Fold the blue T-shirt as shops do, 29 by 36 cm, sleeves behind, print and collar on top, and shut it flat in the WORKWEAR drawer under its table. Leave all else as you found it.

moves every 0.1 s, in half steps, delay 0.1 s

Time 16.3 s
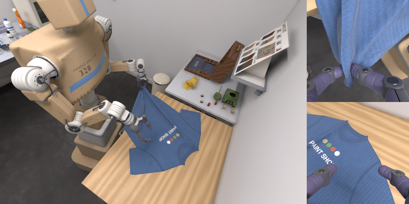C548 R515686358570571494492500400060t500462646i500538647e419679365 L500738497509599490427500432000t500496642i500479644e427683492

R498544501e503544505 L498544499e501544504
R498540499e504542501 L498540499e501544504
R498540499e504542499 L498540501e501544504
R498542499e502544499 L498542501e501546504
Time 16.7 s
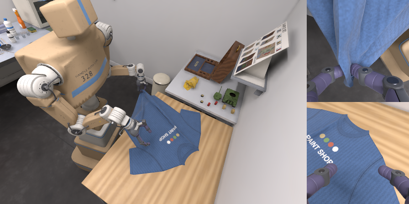C548 R515697358570571494492500400060t500462646i500538647e419689366 L500748497509599490427500432000t500496642i500479644e427693493

R498538501e504544495 L500538500e503546505
R498530501e508542486 L500530500e502546507
R498514499e510526486 L500514500e502532507
Le503512505
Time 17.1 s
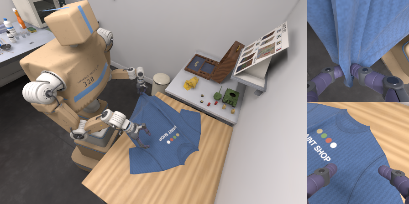C548 R515704358570571494492500400060t500462646i500538647e419698364 L500755497510599490427500432000t500496642i500479644e427702494

hold
hold
hold
hold
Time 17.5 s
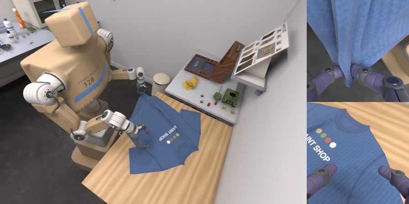C548 R515704358570571494492500400060t500462646i500538647e420699363 L500756497509599490427500432000t500496642i500479644e427704494

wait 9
L498498499 B500500501
L499498498498502499500 B501500503
L499498496 B501500504
L502498494500502500500 B501499505
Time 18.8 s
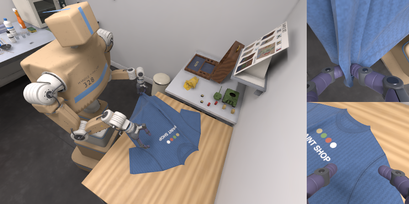C548 R516704358570571495492500400060t500462646i500538647e420699364 L500756497510599489427500432000t500496642i500479644e427704494

L502498494 B501499507
L500498492500504500500 B502499508
L503498490500506500500 B503500509
L503498488500506500500 B503499511
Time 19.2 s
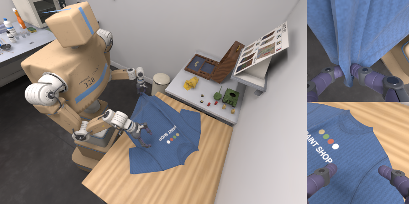C548 R518704360570571496494500400060t500462646i500538647e422699363 L500756496509599490427500432000t500496642i500479644e427704494

L503498488500504500500 B503499513
L504496486500504500500 B503499514
L504496485501506498500 B503499514
L504498485501508498500 B503499515
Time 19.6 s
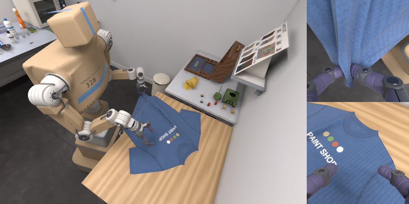C548 R522704363571571499498500400060t500462646i500538647e426699363 L500756497509599490427500431000t500496642i500479644e427704494

L505498483500508500500 B504499517
L505498483498506499500 B504499518
L507498481498508499500 B505498519
L506496479500508500500 B505498520
